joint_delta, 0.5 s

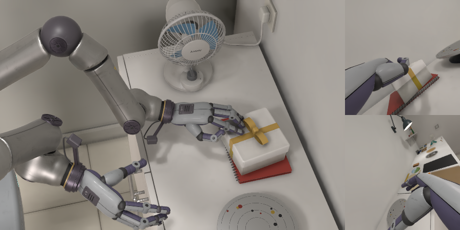R joints -37 15 132 79 -74 30, 460 -194 277, 93 14 -35, 12 -99 -7, 106, tips 16 -12 136, 28 115 137, 6 116 138, -18 116 134. L joints -14 58 102 -1 -51 -16, 700 30 57, 60 -27 -76, -73 22 -65, 5, tips 55 -96 80, 29 -116 137, 6 -118 137, -18 -117 134. Camera 365 -781 1362, 14 57 -81, 97 -26 -1

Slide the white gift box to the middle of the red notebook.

L572494479288549601498t501500500i500501500m500502501r500501500
